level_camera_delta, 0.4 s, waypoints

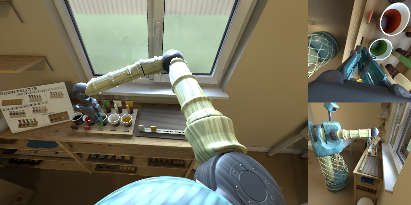R -363 590 485, 1 100 0, 6 0 100, 4. Base. Head -37 42. Camera 741, 0 67 74, 100 0 0

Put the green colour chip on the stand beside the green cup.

R478536502501500501496 B500500500
